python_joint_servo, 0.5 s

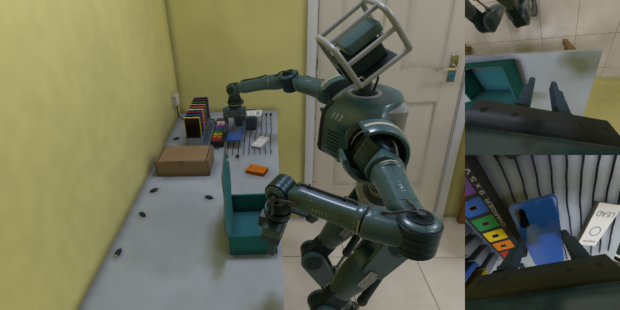R joints 87 62 -109 40 116 -79 -110, 474 -596 61, 3 17 -98, -99 11 -1, 74. L joints 121 93 -119 127 95 -82 14, 336 348 152, 10 -18 -98, 35 93 -13, 30. Torso joints 374. Base. Camera 364 1158 874, 7 -88 -48, -100 -4 -7
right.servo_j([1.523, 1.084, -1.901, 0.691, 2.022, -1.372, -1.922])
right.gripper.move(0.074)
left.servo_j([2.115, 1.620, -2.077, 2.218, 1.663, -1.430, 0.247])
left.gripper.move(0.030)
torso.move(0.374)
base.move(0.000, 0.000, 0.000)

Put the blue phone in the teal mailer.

right.servo_j([1.623, 1.253, -1.896, 1.205, 1.869, -1.314, -1.577])
right.gripper.move(0.068)
